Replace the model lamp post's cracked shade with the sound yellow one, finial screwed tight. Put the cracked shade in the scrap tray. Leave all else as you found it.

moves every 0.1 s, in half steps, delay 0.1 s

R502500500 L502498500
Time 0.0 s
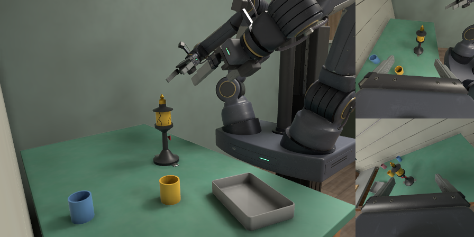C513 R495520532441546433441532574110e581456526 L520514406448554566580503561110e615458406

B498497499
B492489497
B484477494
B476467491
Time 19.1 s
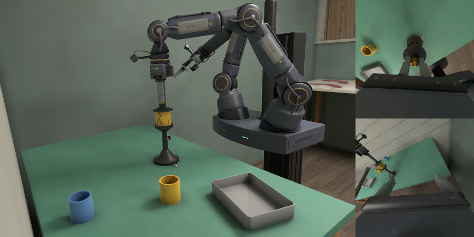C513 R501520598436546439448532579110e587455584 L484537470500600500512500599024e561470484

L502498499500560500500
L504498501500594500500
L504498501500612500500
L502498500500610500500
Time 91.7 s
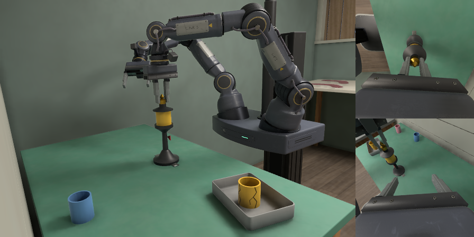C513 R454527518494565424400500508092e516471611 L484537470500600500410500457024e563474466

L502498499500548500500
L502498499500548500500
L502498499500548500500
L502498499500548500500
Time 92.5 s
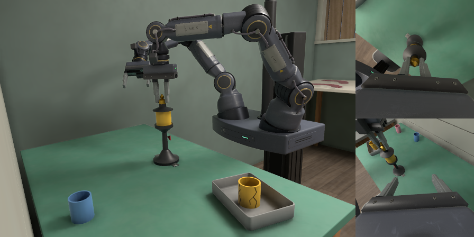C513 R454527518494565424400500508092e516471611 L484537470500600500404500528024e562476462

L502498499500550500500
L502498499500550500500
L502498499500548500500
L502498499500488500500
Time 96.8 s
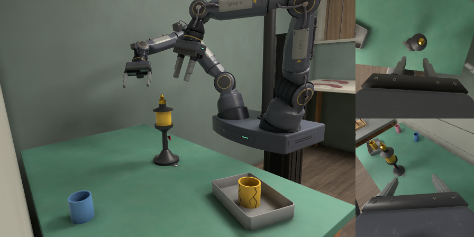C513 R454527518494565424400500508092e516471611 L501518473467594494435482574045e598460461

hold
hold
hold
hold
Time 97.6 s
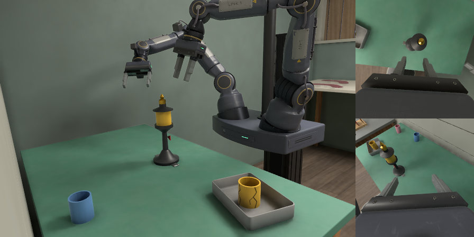C513 R454527518494565424400500508092e516471611 L501518473467594494435482574045e598460461

done
